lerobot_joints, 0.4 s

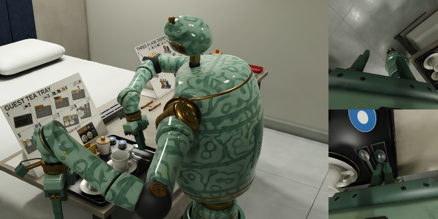R joints 94 29 -102 120 -114 90 76, 334 -74 37, -28 6 -96, -24 -97 0, 8. L joints -34 75 68 113 149 -148 93, 329 532 197, 0 0 -100, 38 -93 0, 70. Torso joints 244. Base. Camera -199 1261 903, 28 -85 -44, -95 -31 0
{"right_j1.pos": 93.9, "right_j2.pos": 29.5, "right_j3.pos": -102.3, "right_j4.pos": 119.9, "right_j5.pos": -114.4, "right_j6.pos": 90.1, "right_j7.pos": 76.1, "right_grip.pos": 7, "left_j1.pos": -34.1, "left_j2.pos": 74.7, "left_j3.pos": 67.6, "left_j4.pos": 113.5, "left_j5.pos": 148.6, "left_j6.pos": -148.2, "left_j7.pos": 92.6, "left_grip.pos": 64, "t1.pos": 244.0, "forward.pos": 0.0, "left.pos": 0.0, "turn_left.pos": 0.0}

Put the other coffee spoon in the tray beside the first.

{"right_j1.pos": 92.9, "right_j2.pos": 29.3, "right_j3.pos": -103.0, "right_j4.pos": 118.9, "right_j5.pos": -115.3, "right_j6.pos": 89.3, "right_j7.pos": 75.8, "right_grip.pos": 0, "left_j1.pos": -34.1, "left_j2.pos": 74.7, "left_j3.pos": 67.6, "left_j4.pos": 113.5, "left_j5.pos": 148.6, "left_j6.pos": -148.2, "left_j7.pos": 92.6, "left_grip.pos": 64, "t1.pos": 244.0, "forward.pos": 0.0, "left.pos": 0.0, "turn_left.pos": 0.0}
